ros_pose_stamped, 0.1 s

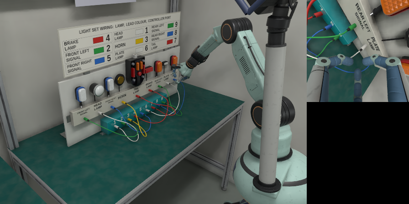R 607 -305 182, 61 -9 -78, 31 -88 35, 25, tips 0 -21 133, 18 10 133, -18 10 133. Base. Camera -205 989 774, 54 -71 -44, -79 -62 2
pose: {position: {x: 0.6073, y: -0.3053, z: 0.1821}, orientation: {x: 0.921, y: 0.210, z: 0.306, w: 0.121}}
gripper: {position: 0.0251}
thumb: {thumb_x: 0.0000, thumb_y: -0.0205, thumb_z: 0.1327}
index: {index_x: 0.0177, index_y: 0.0102, index_z: 0.1328}
middle: {middle_x: -0.0180, middle_y: 0.0103, middle_z: 0.1328}
base: {forward: 0.0000, left: 0.0000, turn_left: 0.000}

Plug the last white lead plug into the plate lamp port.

pose: {position: {x: 0.5609, y: -0.2952, z: 0.2187}, orientation: {x: 0.929, y: 0.211, z: 0.284, w: 0.111}}
gripper: {position: 0.0318}
thumb: {thumb_x: 0.0000, thumb_y: -0.0265, thumb_z: 0.1327}
index: {index_x: 0.0227, index_y: 0.0132, index_z: 0.1328}
middle: {middle_x: -0.0230, middle_y: 0.0133, middle_z: 0.1328}
